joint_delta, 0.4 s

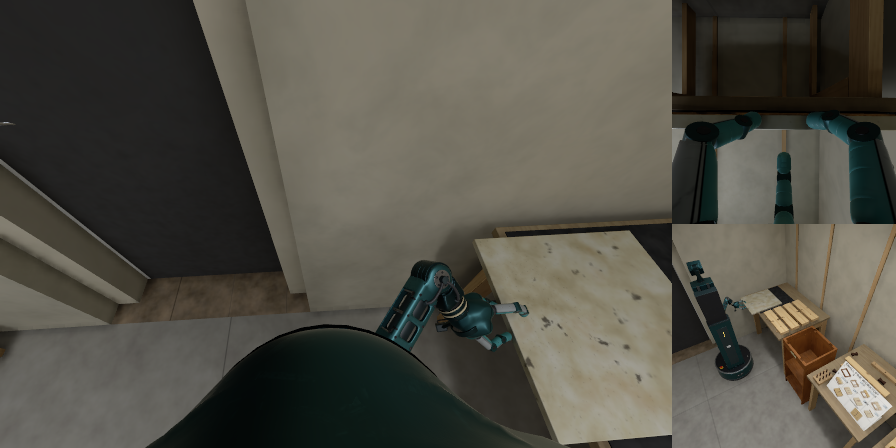R joints 39 7 99 -55 -103 -5, 282 -410 30, 1 -92 -39, 87 -18 45, 61, tips 0 -39 152, 34 19 151, -33 19 153. Torso joints 631. Base. Camera 102 4 696, 58 -4 -82, -6 -100 1

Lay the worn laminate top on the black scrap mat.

R581583382514589494482t500508499i491494499m511494497 B500500499
